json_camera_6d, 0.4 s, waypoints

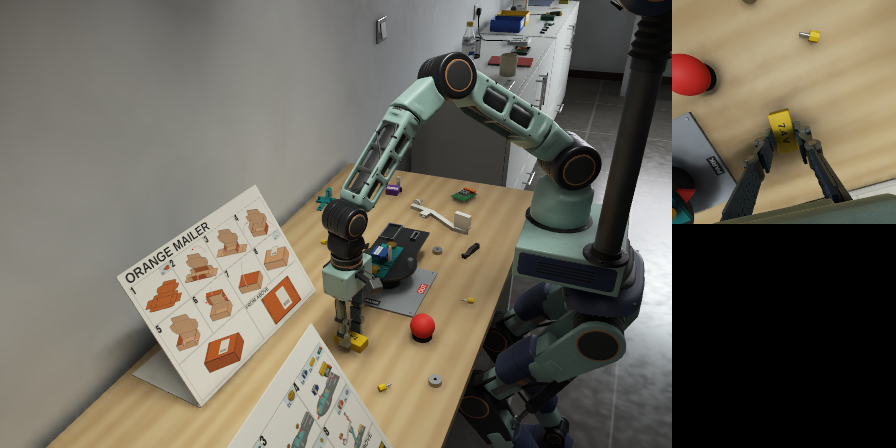R 31 232 1251, 5 86 51, -58 44 -69, 33. Base. Camera 865, -4 -86 -50
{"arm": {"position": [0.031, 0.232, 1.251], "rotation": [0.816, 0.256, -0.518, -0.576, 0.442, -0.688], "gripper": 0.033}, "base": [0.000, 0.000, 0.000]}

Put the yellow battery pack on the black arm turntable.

{"arm": {"position": [0.034, 0.199, 1.247], "rotation": [0.790, 0.275, -0.548, -0.611, 0.431, -0.664], "gripper": 0.000}, "base": [0.000, 0.000, 0.000]}
